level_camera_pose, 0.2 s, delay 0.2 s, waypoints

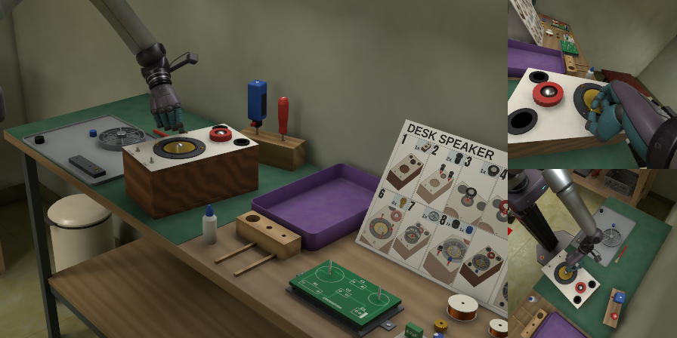R -178 676 1626, 28 95 -14, 14 -19 -97, 0, tips 17 36 106, 19 56 107, 7 44 69, -10 41 61, -21 40 55. Base. Camera 821, 0 43 90, 100 -1 0
R455669657528595486514481403000t500500500i500500500m500500500r500500500l500500500 B500500500

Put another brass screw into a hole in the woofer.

R456668656522597489542481412000t500502499i500498499m500500501
